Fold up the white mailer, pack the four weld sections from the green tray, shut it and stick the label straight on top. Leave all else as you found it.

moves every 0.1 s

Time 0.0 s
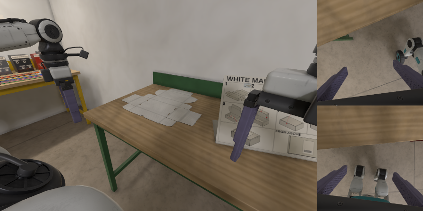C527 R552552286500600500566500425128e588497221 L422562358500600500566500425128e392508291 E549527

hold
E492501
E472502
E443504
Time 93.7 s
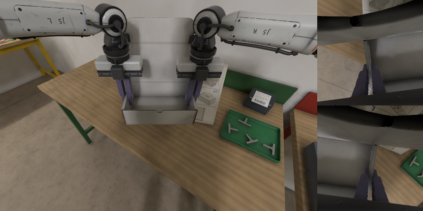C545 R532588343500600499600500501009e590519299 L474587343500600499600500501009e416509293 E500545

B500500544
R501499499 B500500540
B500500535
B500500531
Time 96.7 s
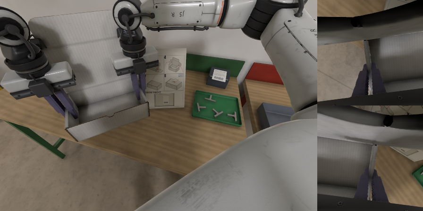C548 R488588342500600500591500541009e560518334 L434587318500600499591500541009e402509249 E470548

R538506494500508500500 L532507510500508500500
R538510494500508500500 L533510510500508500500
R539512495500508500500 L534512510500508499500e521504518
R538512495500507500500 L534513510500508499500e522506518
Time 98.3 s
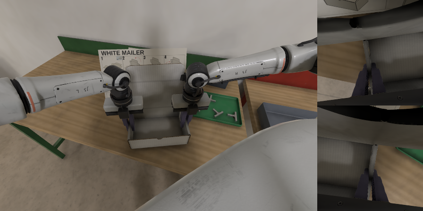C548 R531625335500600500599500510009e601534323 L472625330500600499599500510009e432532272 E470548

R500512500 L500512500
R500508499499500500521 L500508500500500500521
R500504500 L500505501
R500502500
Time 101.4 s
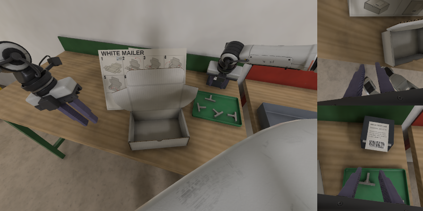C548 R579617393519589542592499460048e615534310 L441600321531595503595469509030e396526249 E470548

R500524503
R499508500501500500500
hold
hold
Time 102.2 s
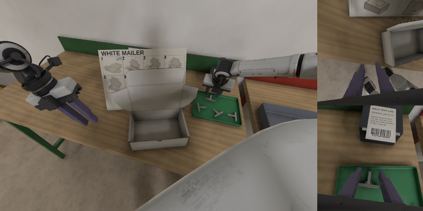C548 R579632393519588543592499460044e611537315 L441600321531595503595469509030e396526249 E470548

R500511500
R500506500500500501493
hold
hold
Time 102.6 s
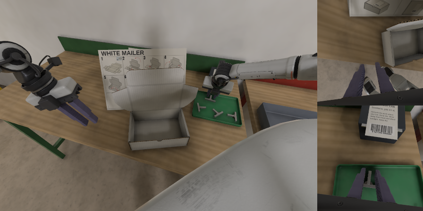C548 R579634393518588543592500460026e610538315 L441600321531595503595469509030e396526249 E470548

hold
R500500500500500500474
hold
hold
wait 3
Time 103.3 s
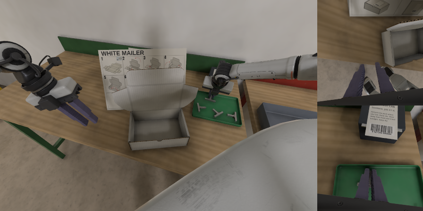C548 R579634393518588543592500460007e610538315 L441600321531595503595469509030e396526249 E470548

R500478500
R499455500
R498446497
R496447493500499499500
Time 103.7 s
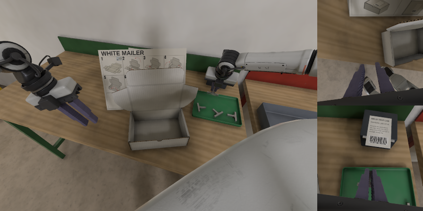C548 R579619393518588543592501460007e615535311 L441600321531595503595469509030e396526249 E470548

R492450487500498499500
R489452481500497500500
R487455476500496500500
R485458473499495500500
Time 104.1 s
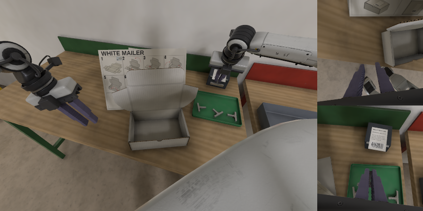C548 R574597384516588544594501465007e620534305 L441600321531595503595469509030e396526249 E470548

R483459471499495499500
R482460470500494499500
R480462470500494500500
R476465469499495500500
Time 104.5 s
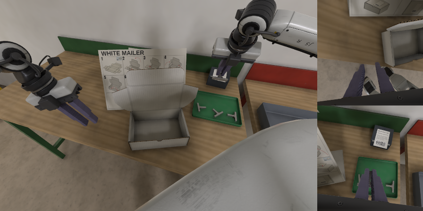C548 R567580371512588546596500473007e622534302 L441600321531595503595469509030e396526249 E470548

R469472469499494500500
R463480470499494500500e487487515
R458489471499494500500e481482521
R455495472500494500500e477479523
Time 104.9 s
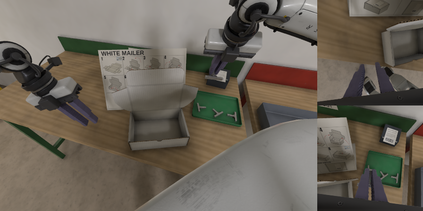C548 R551570358509588546598500482007e616528309 L441600321531595503595469509030e396526249 E470548

R453499473500494500500
R453500474499494501500
R452505476499494501500
R452511479499494500500
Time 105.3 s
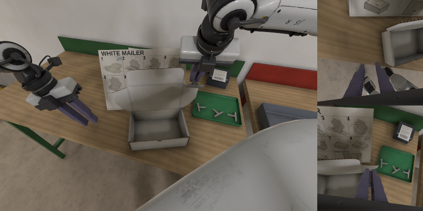C548 R531571346505588547600500491007e602519320 L441600321531595503595469509030e396526249 E470548

R455519486499494500500
R458528492500494501500
R462536499500493501500e467504516
R466540503500493501500
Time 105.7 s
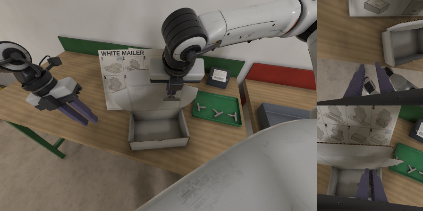C548 R512583342501588547600499500007e584518330 L441600321531595503595469509030e396526249 E470548

R469541505500494501500
R472542505500495501500
R475543505500495501500
R479544505500496501500
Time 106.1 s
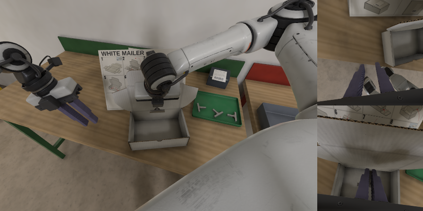C548 R499601344497588547600499507007e571526334 L441600321531595503595469509030e396526249 E470548

R486545504500497501500
R492547503
R496548501e488522501
R499546501500499500500
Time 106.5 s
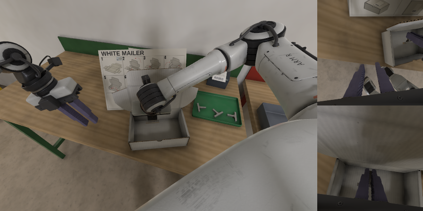C548 R494622345495588547600500510007e564536336 L441600321531595503595469509030e396526249 E470548

R501535501
R501522500
R501513500
R501508500500500500515
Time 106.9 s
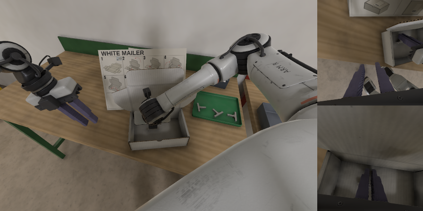C548 R495634345495588547599500511007e562542336 L441600321531595503595469509030e396526249 E470548

R500503500
R500501500
hold
hold
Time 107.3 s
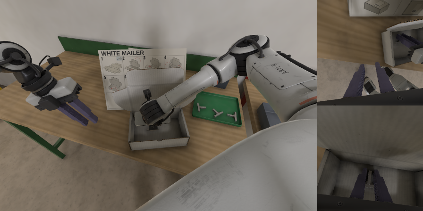C548 R495635345495588547599500511022e562543336 L441600321531595503595469509030e396526249 E470548

hold
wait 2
R500478500
R500456500
R504449498499502501500
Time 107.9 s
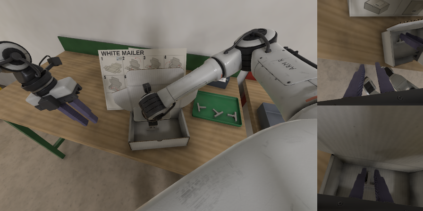C548 R495625345495588547599500511022e564537336 L441600321531595503595469509030e396526249 E470548

R510452497498506501503
R521458495497512502500
R530464491496517503506
R538471489495521504500
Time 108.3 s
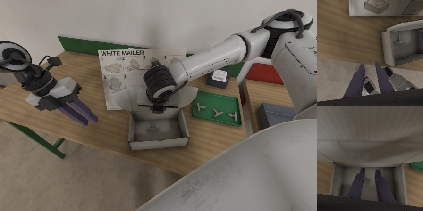C548 R503606343499590543600504494028e575529334 L441600321531595503595469509030e396526249 E470548

R543476489495524505503
R546481491494526505500e541492484
R548484494493527505503
R549488499494527505500
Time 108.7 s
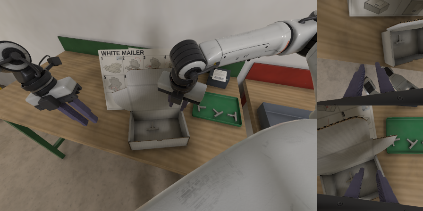C548 R523596339505594534590510457034e593526327 L441600321531595503595469509030e396526249 E470548

R550492505494527505503
R549497511493526505500
R547499516494526505503
R545503519494526505500
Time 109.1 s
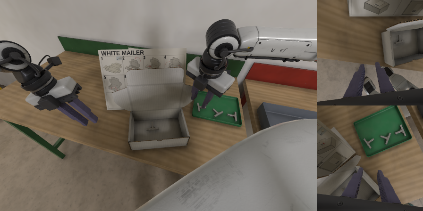C548 R544594343508597522564512424040e612531313 L441600321531595503595469509030e396526249 E470548

R542507523494526505504
R535512529494527505500
R527517534494527506500
R517522535495525505500
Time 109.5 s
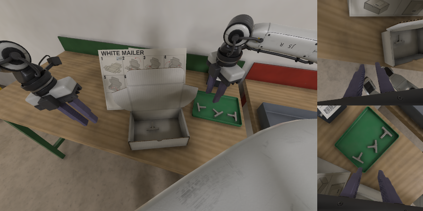C548 R560599356505600508527506404044e618533307 L441600321531595503595469509030e396526249 E470548

R510525535496522504504
R505528531496519504500
R503531526497515503500e486500514
R501536516499509502500e489501511
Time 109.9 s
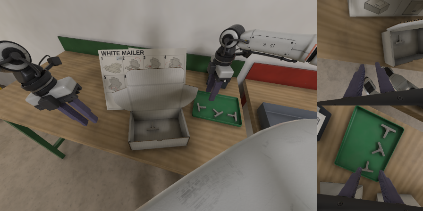C548 R563610368501600500499500400048e612534314 L441600321531595503595469509030e396525249 E470548

R499537507e493504507
R499524502501501500500e497504504
R499508500e499501501
hold
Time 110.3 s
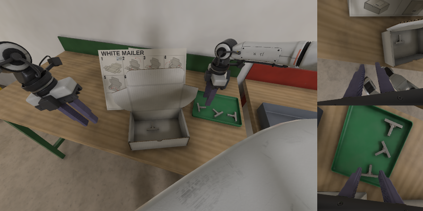C548 R564622371500600499493499400048e610535316 L441600321531595503595469509030e396526249 E470548

R500500500
R500503500500499500482
R500517499
R500531499
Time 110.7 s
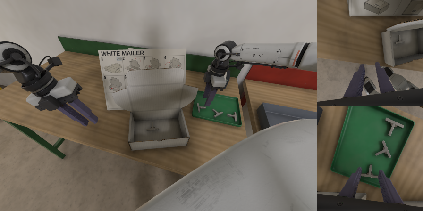C548 R563625371500600500494500400037e610536316 L441600321531595503595469509030e396526249 E470548

R501530499
R500520500501499500496
R500511500
R500506500500500500500
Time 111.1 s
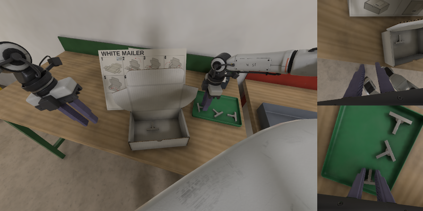C548 R564635371500600500495500400026e608538318 L441600321531595503595469509030e396526249 E470548

hold
hold
R500500500500500500474
hold
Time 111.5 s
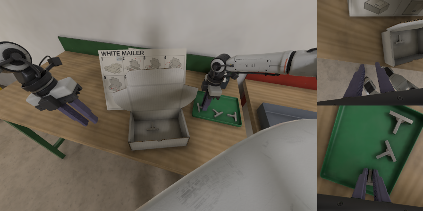C548 R564636371500600500495500400007e607538318 L441600321531595503595469509030e396526249 E470548

hold
hold
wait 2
R500478500
R499455499
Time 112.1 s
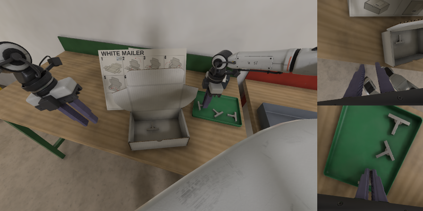C548 R564629371500600500495500400007e608538317 L441600321531595503595469509030e396526249 E470548

R498447495500499500500
R495450490500497500500 L500500500
R490455482499494500500
R485462472499492500500
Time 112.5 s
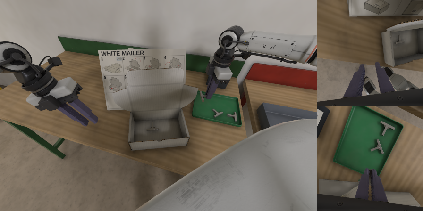C548 R560608365500600501501501400007e613534312 L441600321531595503595469509030e396526249 E470548

R481470464499489500500
R479475459499487500500
R476479458499487500500
R473483459499486500500
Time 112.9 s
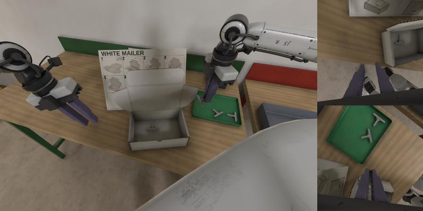C548 R551597347500600501521501402007e616533309 L441600321531595503595469509030e396526249 E470548

R468486461499486500500e491493509
R463489463499486500500e484490516
R459493467499486500500e477488522
R456497471499486501500
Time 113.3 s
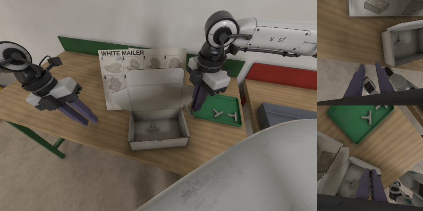C548 R537593333501600501539501408007e610529316 L441600321531595503595469509030e396526249 E470548

R454501475499486501500
R452505480499486501500
R450509487499486501500
R451514493499486500500e451495523
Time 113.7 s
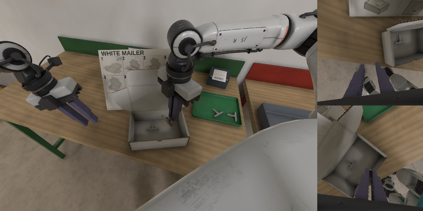C548 R513596324501600500560499420007e590526328 L441600321531595503595469509030e396526249 E470548

R452518500500486501500
R454522506500487501500
R460527508500489501500
R466532508501490501500
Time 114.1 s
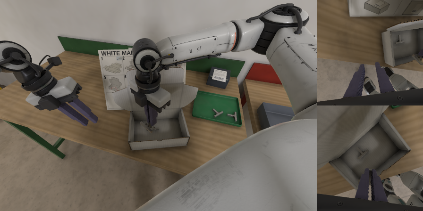C548 R494607325501600499574499433007e569527335 L441600321531595503595469509030e396526249 E470548

R475538506501493502500
R484543505500496502500
R493547503500498501500
R499546502
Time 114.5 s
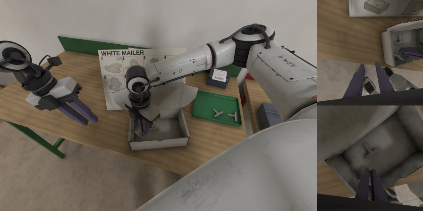C548 R488626326501600499578499437007e560537336 L441600321531595503595469509030e396526249 E470548

R501535501e495515499
R501523501e496509499
R501513501e499504500
R500508500500500500515
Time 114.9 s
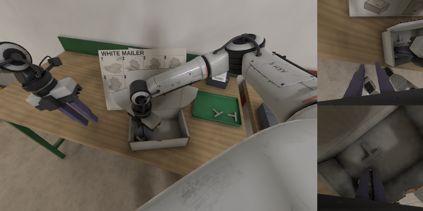C548 R488635327500600500578500437007e558541336 L441600321531595503595469509030e396525249 E470548

R500503500
hold
hold
R500500500
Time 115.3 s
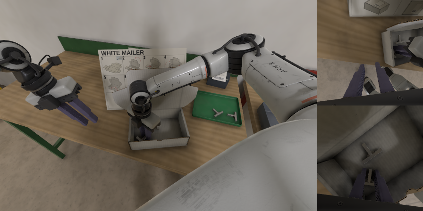C548 R488636327500600500578500437022e558542336 L441600321531595503595469509030e396525249 E470548

hold
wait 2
R500478500
R501455500
R506448499500503500500
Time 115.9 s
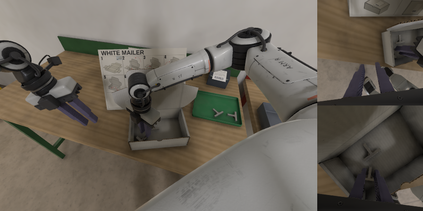C548 R488626327500600500578500437022e560537336 L441600321531595503595469509030e396526249 E470548

R513453496500507500503
R526464493500514500500
R539476490500521500506
R548488489500525499500
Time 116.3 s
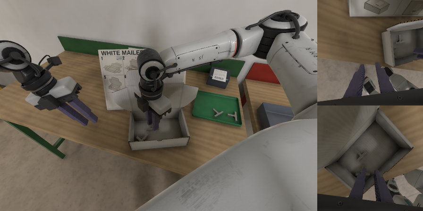C548 R499609324499600501563501422027e573530334 L441600321531595503595469509030e396526249 E470548

R551497491499528499504
R551501499499529499500e553499480
R551502507499530499503 Le501496501
R549501516499529499500
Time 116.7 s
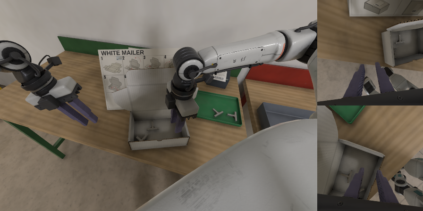C548 R522609324499600500524500403034e597530326 L441600321531595503595469509030e396525249 E470548

R546501524500528499503
R544501528500528499500
R542501530500527499500
R542501531500527499500
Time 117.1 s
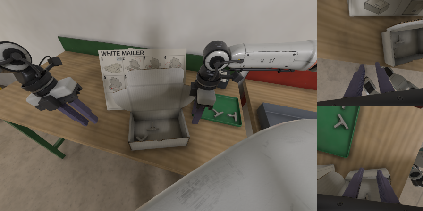C548 R542609335500600500481500402037e613533313 L441600321531595503595469509030e396525249 E470548

R541500532500527500505
R541500533500527500500
R540501533501527499503
R538501532501526499500
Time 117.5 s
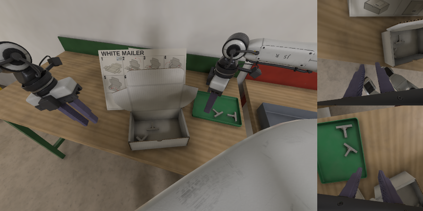C548 R560610350499600500442499419045e620535305 L441600321531595503595469509030e396525249 E470548

R537502531500525499500
R534507529500523499500
R529513526501520499500
R519525517501513499500
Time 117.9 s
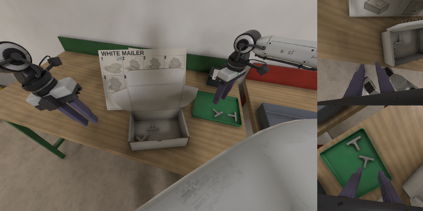C548 R575613363500600499417499444045e620535304 L441600321531595503595469509030e396525249 E470548

R509534508501506499503
R503524502
hold
R499500500
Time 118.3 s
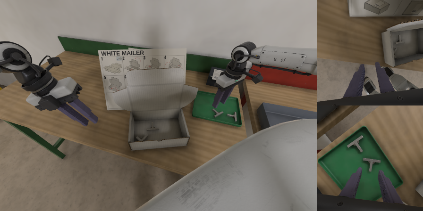C548 R577622365500600500414500449045e619536306 L441600321531595503595469509030e396525249 E470548

hold
hold
hold
R500517500500501500482
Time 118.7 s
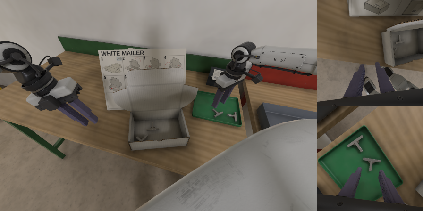C548 R577623365500600500414500449048e619536306 L441600321531595503595469509030e396525249 E470548

R500532499
R500531500
R500521500
R500511500501500501486
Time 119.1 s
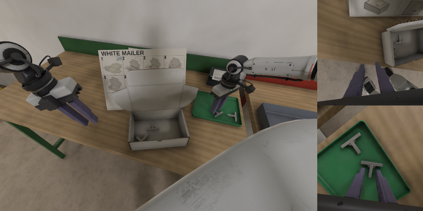C548 R577635365500600500414500450026e617538309 L441600321531595503595469509030e396525249 E470548

R500505500
R500502500500500500500
hold
hold
